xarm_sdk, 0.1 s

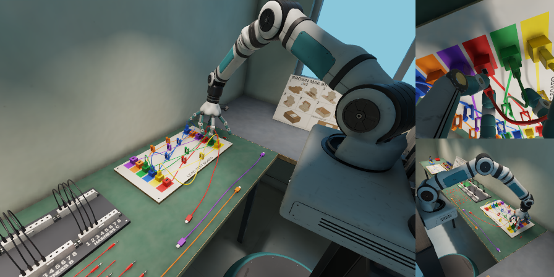R 616 -267 829, 2 22 -98, -19 96 21, 39, tips 0 -4 144, 111 -36 130, 34 46 146, -7 20 150, -110 -36 130. Base. Camera 162 532 1367, 41 -74 -54, -85 -52 7
arm.set_servo_cartesian([616.4, -266.7, 829.0, 168.0, 3.6, -169.6])
arm.set_gripper_position(211)
arm.move_thumb(0.0, -4.3, 143.9)
arm.move_index(110.6, -35.7, 130.0)
arm.move_middle(33.7, 46.4, 146.4)
arm.move_ring(-7.4, 20.0, 150.2)
arm.move_little(-110.4, -36.1, 130.0)
base.move(0.0, 0.0, 0.0)

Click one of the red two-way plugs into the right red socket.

arm.set_servo_cartesian([616.3, -266.8, 828.2, 166.7, 0.6, -169.7])
arm.set_gripper_position(131)
arm.move_thumb(0.0, 6.8, 137.1)
arm.move_index(112.6, -36.6, 128.9)
arm.move_ring(0.2, -1.0, 139.5)
arm.move_little(-111.5, -36.3, 129.0)
